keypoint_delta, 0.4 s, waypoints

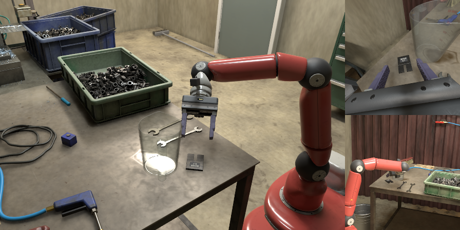R 85 512 747, -10 54 -83, -99 0 12, 73. Camera 1359, 1 51 86, 100 -2 0

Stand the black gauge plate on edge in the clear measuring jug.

R500577495496464480496463481
